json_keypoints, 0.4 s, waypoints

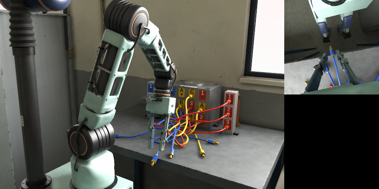R 302 -64 60, -22 -2 -97, -6 100 0, 34. Base. Camera -515 -555 474, 81 55 -23, 56 -83 0
{"arm": {"points": [328.7, -61.4, 177.1, 303.7, -90.3, 60.2, 300.4, -36.7, 59.9]}, "base": [0.0, 0.0, 0.000]}

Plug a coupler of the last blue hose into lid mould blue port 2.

{"arm": {"points": [297.9, -64.1, 153.0, 297.7, -91.5, 33.1, 292.3, -38.0, 32.9]}, "base": [0.2, 0.0, 0.000]}
